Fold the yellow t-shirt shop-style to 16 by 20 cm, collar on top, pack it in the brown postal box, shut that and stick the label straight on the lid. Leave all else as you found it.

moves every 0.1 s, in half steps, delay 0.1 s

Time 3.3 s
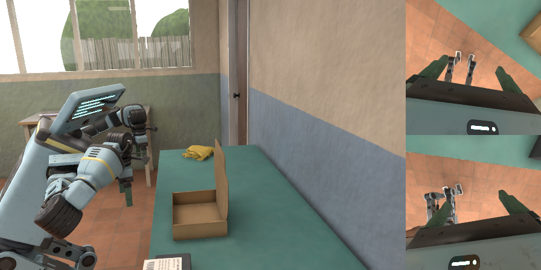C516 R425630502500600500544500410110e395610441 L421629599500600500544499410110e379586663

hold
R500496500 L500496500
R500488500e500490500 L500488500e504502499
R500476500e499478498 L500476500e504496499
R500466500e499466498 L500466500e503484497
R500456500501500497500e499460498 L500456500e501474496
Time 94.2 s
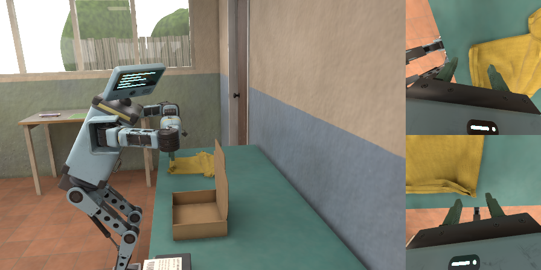C516 R447652663499600500527500404048e456599587 L444652720500600500598500479066e428603795

R481538500500518500495 L494530500500470500500
R487540498500516500500 L496536499500472500500
R493536498500512500500 L499536498500476500500
R496528501500508500500 L500530500500480500500
R498520501500506500500 L500522500500486500500
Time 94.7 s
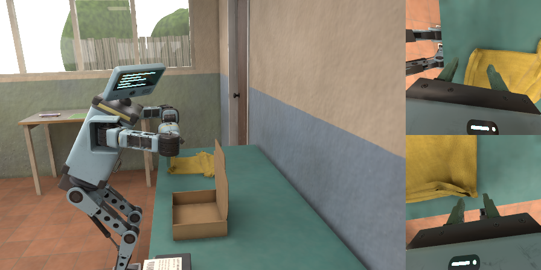C516 R443662663500600500513500401042e457605587 L443661720499600500600501505066e427608796

R498510501 L500512500
R500504500500502500497 L500504500499498498500
R500500500500500500497 L500500500
hold
hold
hold
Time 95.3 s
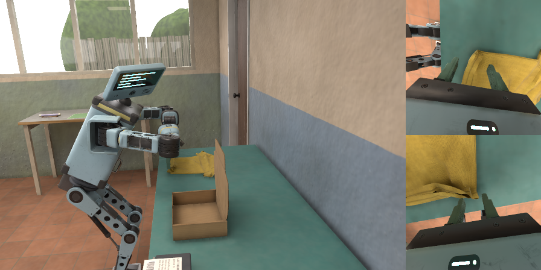C516 R443664664499600500511500401039e456607587 L442663720500600500599500510066e427610796

R502502499
R502508499
R502512499
R502512499
R502512499
R502510499
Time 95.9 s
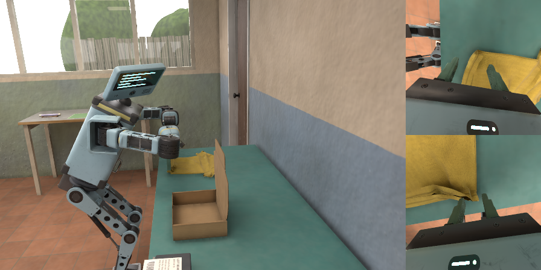C516 R443666664499600500511500401039e456608587 L443663720500600500599500510066e427610796

R502510499e500498500
R502512499
R502512499
R500512500
R502510499
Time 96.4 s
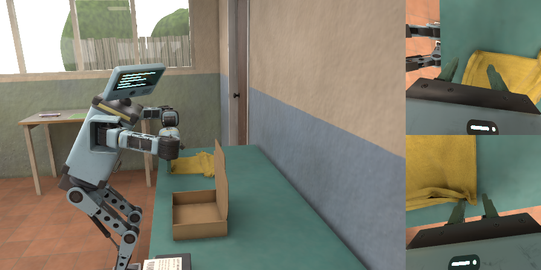C516 R444669663499600500511500401039e456609587 L442663720500600500599500510066e427610796

R502510499
R500510500
R500510500
R501510502
R500508500
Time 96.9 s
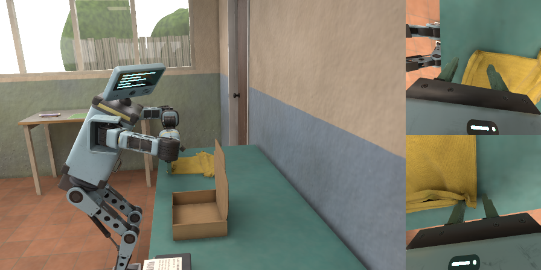C516 R444672663499600500511500401039e456611587 L442663720500600500599500510066e427610796

R500508500
R500506500
R500506500
R498508501
R500500500
hold
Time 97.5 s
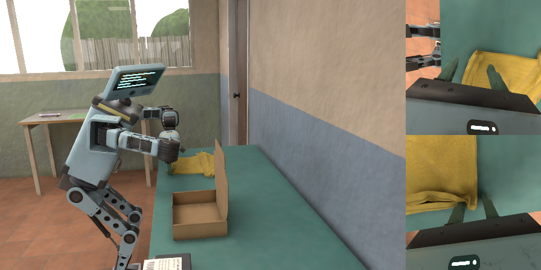C516 R444674663500600500511500401039e456612587 L442663720500600500599500510066e427610796

hold
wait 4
R500502500
R500504500500500500496
hold
R500504500498500501494
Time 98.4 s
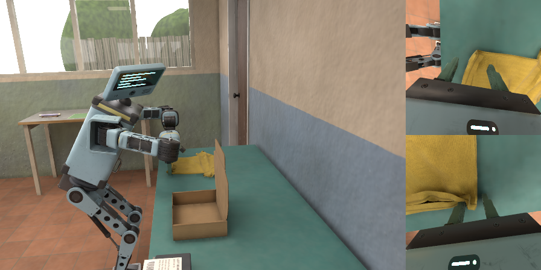C516 R444673663500600500511501401035e456612587 L442663720500600500599500510066e427610796

hold
R499506498500500500493
hold
R499504498498500501495
R499506498
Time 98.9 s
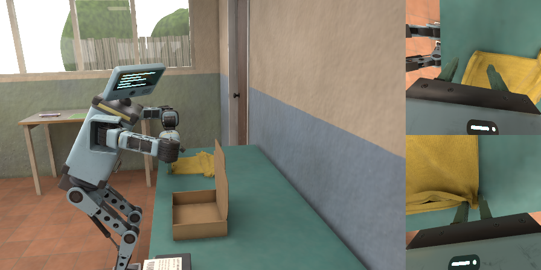C516 R444674664500600501511501401023e456612587 L442663720500600500599500510066e427610796

R499506498498500501494
hold
R499506496498500501496
hold
hold
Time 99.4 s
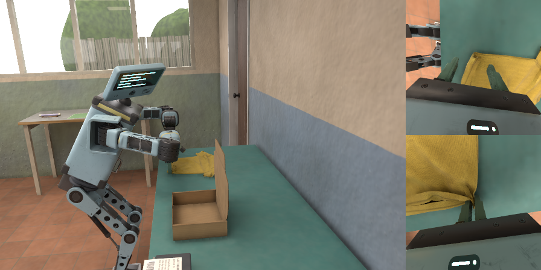C516 R444673664500600500511500401008e456612588 L442663720500600500599500510066e427610796

hold
hold
hold
R499504498
hold
R499506498500502500495
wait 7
L500516500
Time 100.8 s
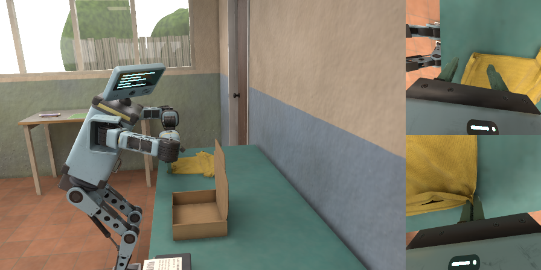C516 R444673664500600500511500401004e456612587 L442663720500600500599500510066e427610796

L500532500
L500536500
L500532500
L502522499
L500514500500500500492
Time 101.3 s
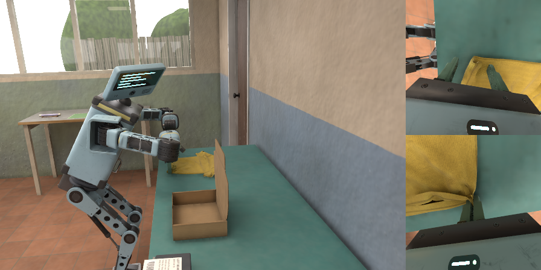C516 R444673664500600500511500401004e456612587 L442671720500600500599500510066e426614796

L496506499
L491502499500500500484
L491500499
L491500499500500500492
L491500499
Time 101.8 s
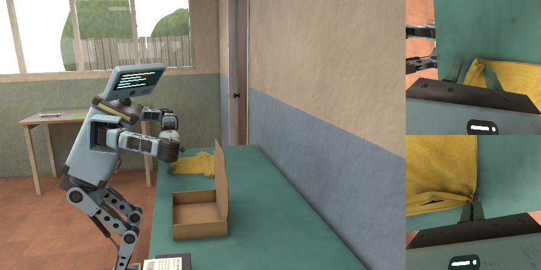C516 R444673664500600500511500401004e456612587 L441672720500600500599500510049e426615796

L489500500500500500492
L489500500
L491500499500500500491
L491500499
L491500499500500500490
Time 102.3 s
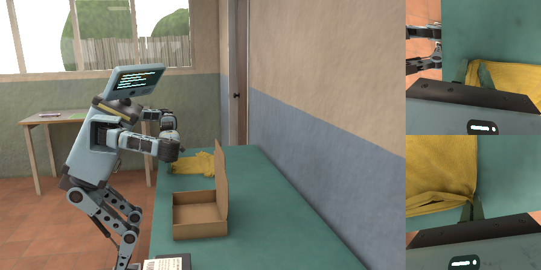C516 R444673664500600500511500401004e456612587 L438672720500600500599500510024e425615796

L491502499500500500490
L491502499500500500494
L489500500
L491500499
L496500499
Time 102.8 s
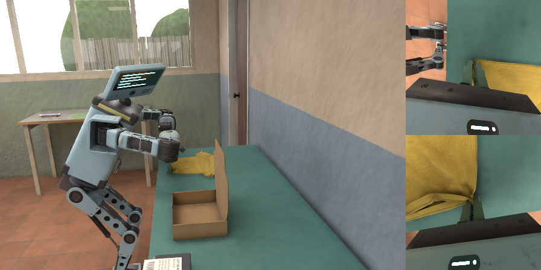C516 R444673664500600500511500401004e456612587 L435672719500600500599500510007e425616796

hold
hold
L500500500500500500495
hold
hold
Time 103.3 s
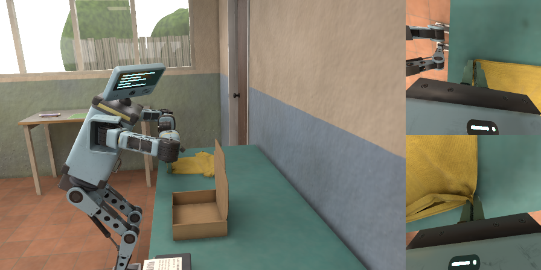C516 R444673664500600500511500401004e456612587 L435672719500600500599500510004e425616796

hold
hold
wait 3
R499494498500500500500 L501490502
R499484496499500496500 L501480504501500496500
R501472496499500492500 L500472506502500493500
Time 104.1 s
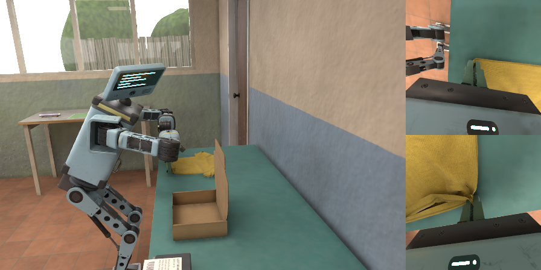C516 R444672663501600500511500401003e456611587 L435670720502600500599498510004e425615797

R501462496501500491500 L501466508501500491500
R500458494500500489500 L502464512502500489500
R500460494500500487500 L503464514502500489500e495472510
R501468496500500489500 L503470514502500489500e494476513
R501474496501500491500 L501478510501500491500e494484508
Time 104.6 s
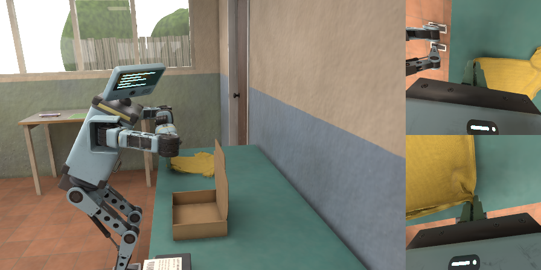C516 R444662662511599501511500401003e456606587 L435661722511599501599489510004e424610798

R501486496 L500490506e496492506
hold
hold
L500500500
hold
hold
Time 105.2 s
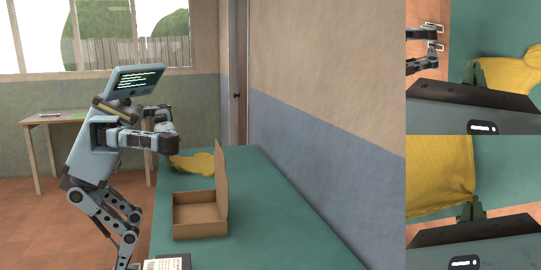C516 R444660661513599501511500401003e456604586 L435659723513599501599487510004e423608800

hold
R501500496
R500500494
R501500491
R501500491
R501500491
R501500491
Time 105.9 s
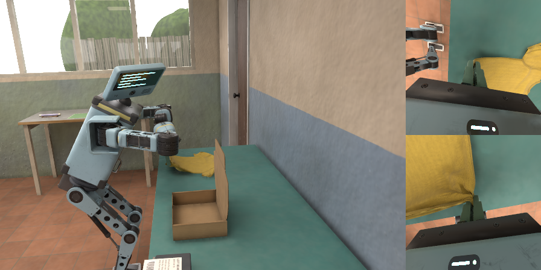C516 R444660660513599501511500401003e455604584 L435659723513599501599487510004e423608800

R501500491
R500500489
R501500502 L500500500
hold
hold
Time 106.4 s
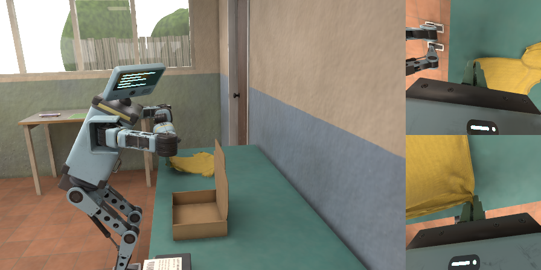C516 R444660659513599501511500401003e455604583 L435659723513599501599487510004e424608799

R499500498
hold
hold
hold
R497504499 L496504501
R494510500 L494510500503500501500
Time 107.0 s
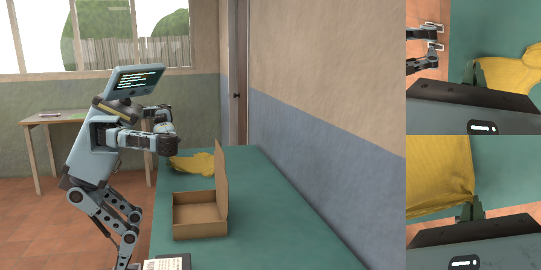C516 R444660659513599501511500401003e455604583 L435659723513599501599487510004e424608799

R492514501 L492516501505500502500
R490518501 L489518500508498504500
R488522502 L487522498508498504500
R486526503 L487526498507500502500
R488528502499502498500 L487528500505500502500
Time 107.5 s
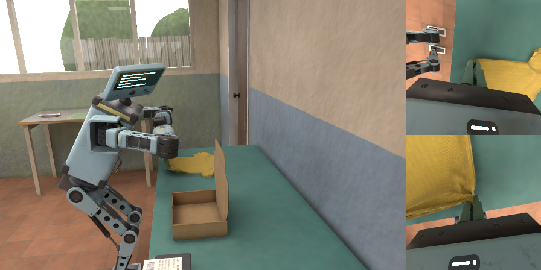C516 R442664660513599501511500401003e455607585 L433664722511599506599489510004e426610797

R489528500 L487528500
R491524499500500500500 L489524500
R491520499 L491522499
R493518498 L494518500
R496512499500500500527 L496512499502498499516
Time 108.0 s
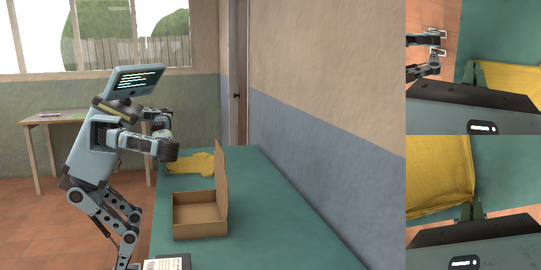C516 R439671660514599501510500401003e455612586 L430671722510599507599490510004e426615795

R497506499 L498506501
L498502501500500500500
hold
R501500502500500500505
L493500498500500506500
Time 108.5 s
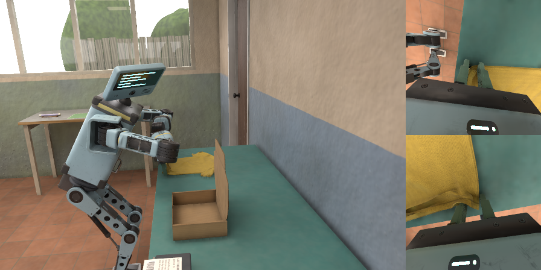C516 R439672660514599501510500401035e455613586 L429672722510599508599489510020e426616795

R500498500 L485500499498500513500
R500494500 L480500498498500513500
R500488500500500500505 L478500499498500513500
R500478500 L480498497500500511500
R500470500500500500503 L484492497499498509504
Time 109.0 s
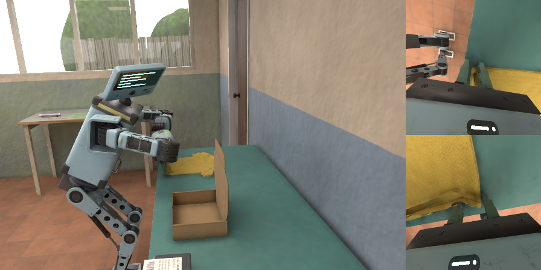C516 R439670660513599501510500401040e455612586 L425672722499600507599500510020e426616795

R500464500e504470501 L491476499
R500460500 L500462500501500502500
R500474500 L503472501
L500490500
R500500500
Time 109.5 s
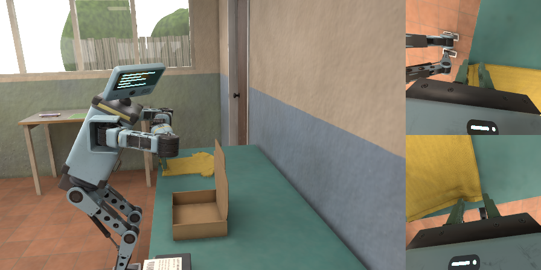C516 R439662660514599501510500401043e456606586 L423666722496600507599503511024e427613795

hold
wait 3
R504490501500500500504 L509486501497502499506e499484504
R511478502500500500510 L515470501495504498518
R520468502 L522454501495508498500
R527460503500500500508 L530442500494512496513
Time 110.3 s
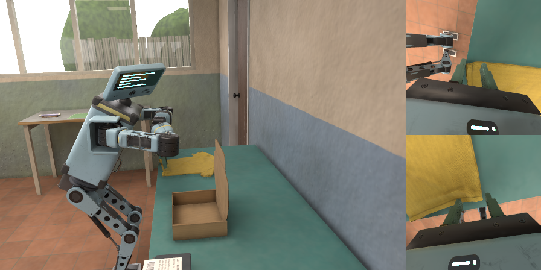C516 R440660660514599501510500401053e456605586 L425663722497600505600503509041e426611796

R537456504500496500500 L542438500492516496500
R544458506501494502505 L549442502493524498507
R552470509499492503500 L549458502497528499500
R559480511497488503506 L551474501500530500506
R562484512499486504500e502488506 L551482501500532500500e506486494
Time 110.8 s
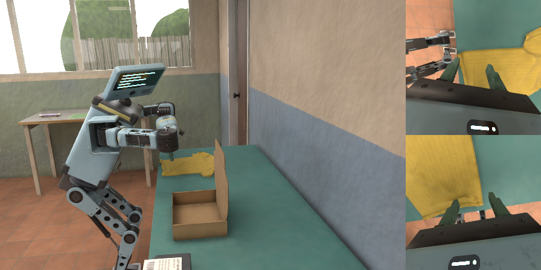C516 R451649662512599502514500401066e456599585 L436648722500600500600500490061e426602798

R562488512499486504505e502486506 L549482502500532500506
R560490513499484504500e504494511 L549482502500532500500
R560490513499484504505 L551482501499532498507
R562490512499486503500 L551482501499532498500
R563490512497486503506 L549480502500532500506
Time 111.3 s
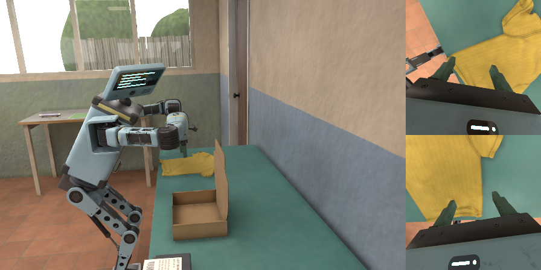C516 R469646665507600502530500405082e457597588 L452642722500600500591500458080e429599795

R562490512498484505500 L549480502500532500500
R562490512499484504505 L551482501500532500507
R562488512499486503500 L551482501500532500500
R562488512499486503504 L549482500499532498505
R555490512499486503500e508490535 L545484501499530498500
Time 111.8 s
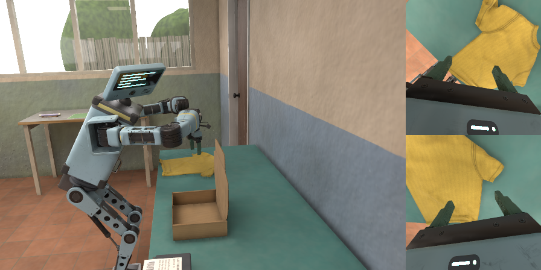C516 R485643668503600501542499409093e459596595 L464637723499600500576500435093e432598791

R548492511499488503500e505488532 L540484501500526500500e510476486
R539494508501490502500 L532488501500520500500e505474490
R527496505501492502500 L523490500499514498500e504486492
R514500504 L510498499500508500500e504500494
R504500501500500500503 L503500501502502499503
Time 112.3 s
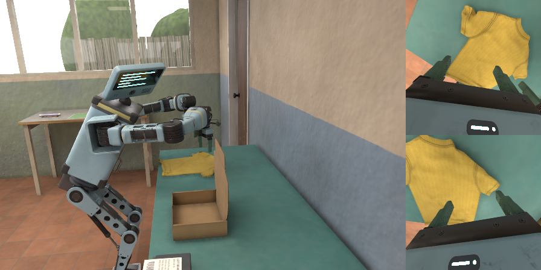C516 R497641671500600500552500414097e461594604 L474634723500600500559500419098e434594787

hold
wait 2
L500500500
hold
hold
R488502508500502500497 L503504503500502500496
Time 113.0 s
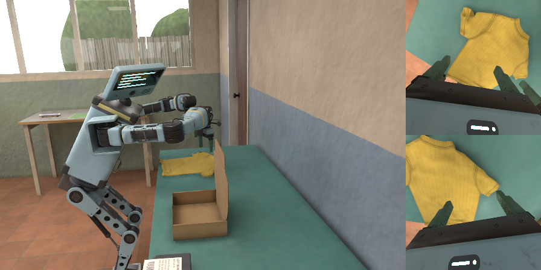C516 R498641671500600500551500414100e461594603 L474634723500600500559500419101e434594787

R474502517499504498500 L505510509499504498490
R459502529499506498493 L508516516499506498500
R449504535498508501487 L509518520501508497492
R440506540499508503500 L510522522501508496500
R433506545500510500493 L513524525501510496493
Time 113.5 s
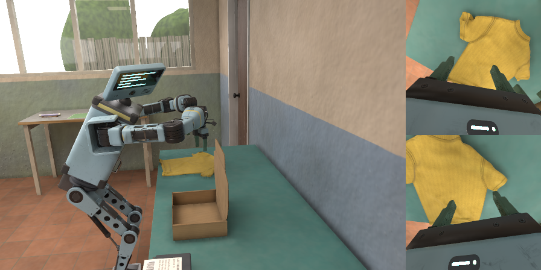C516 R489642676501600500547499412084e461595605 L476637726502600500555500417083e433595789

R430504548500510500500 L513526525501510496500
R432504547500510500493e502494529 L513526525502510495492
R432506547500510500500 L514526527502510495500
R431506545500510500493 L514524527501510496492
R430506548501510502500 L513524525501510496500
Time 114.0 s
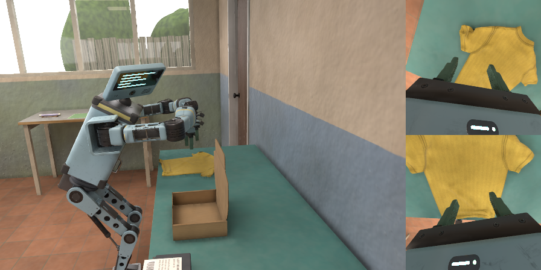C516 R471643689501600499539499408070e462594613 L480644733506600501547498412068e430599793

R432506547501510502493 L513524525501510496492
R432512547500510500500 L513526525501510496500
R436520546500510500494 L513526525501510496492
R438528547500508500500 L512526523501510496500
R440534546500508500493e491510554 L512528521501510496494
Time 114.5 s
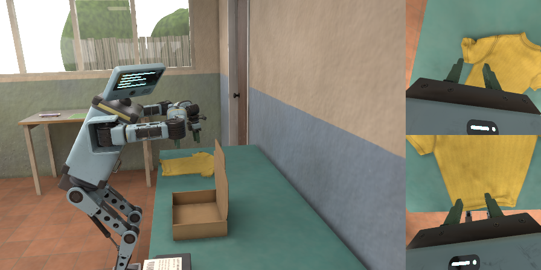C516 R452646702501600499529499404050e461596626 L483651740510599501538497408044e427602797

R440536546501508502500 L509530520501508496500
R444536545500508500492 L508532516501506497500
R451540541500508500500 L505532509501504497500
R462544530500506500494 L504530505501502497496
R476540517 L501524502
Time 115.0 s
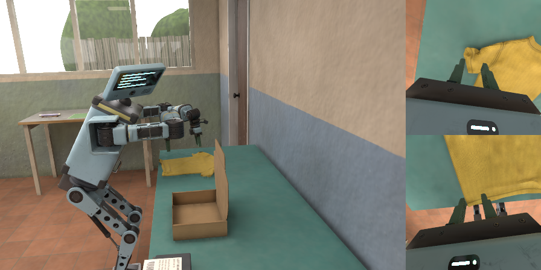C516 R436656715501600499522499402035e458601641 L486659745514599501531497405038e424606799

R489532506 L500516500
R498518501
R500506500
L500500500
hold
R500500500500500500497
